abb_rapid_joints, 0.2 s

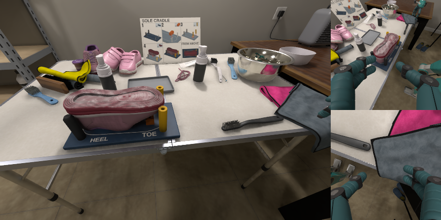R joints 47 98 -61 105 -91 47 -94, 404 -478 80, 16 4 -99, 45 -89 3, 74, tips 0 -48 146, 12 43 147, -12 43 147. L joints -5 62 33 125 -69 71 -135, 360 309 274, 37 -73 -58, -89 -45 -1, 40, tips 0 29 146, 12 -28 147, -12 -28 146. Torso joints 447. Base. Head -6 41. Camera 189 -9 295, 75 -8 -66, -10 -99 0
T_ROB_R: MoveAbsJ [46.6,98.4,-60.7,105.3,-91.1,47.0,-93.8], vmax, fine, tool0;
T_ROB_R: g_MoveTo 74.3;
T_ROB_R: Set_thumb [0.0,-48.4,145.8];
T_ROB_R: Set_index [11.5,42.8,146.5];
T_ROB_R: Set_middle [-11.5,43.1,146.6];
T_ROB_L: MoveAbsJ [-4.8,62.0,33.4,124.9,-68.6,71.3,-135.4], vmax, fine, tool0;
T_ROB_L: g_MoveTo 39.5;
T_ROB_L: Set_thumb [0.0,28.8,145.6];
T_ROB_L: Set_index [11.5,-27.6,146.9];
T_ROB_L: Set_middle [-11.5,-27.9,146.3];
Set_torso [446.9];
Set_base [0.0,0.0,0.0];
Set_head [-6.0,41.3];

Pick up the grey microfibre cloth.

T_ROB_R: MoveAbsJ [44.0,101.6,-60.7,104.4,-88.9,42.8,-84.7], vmax, fine, tool0;
T_ROB_R: g_MoveTo 71.9;
T_ROB_R: Set_thumb [0.0,-45.4,145.9];
T_ROB_R: Set_index [11.5,43.9,146.5];
T_ROB_R: Set_middle [-11.5,44.3,146.6];
T_ROB_L: g_MoveTo 39.8;
T_ROB_L: Set_thumb [0.0,28.5,145.5];
T_ROB_L: Set_index [11.5,-27.6,146.8];
T_ROB_L: Set_middle [-11.5,-27.5,146.2];
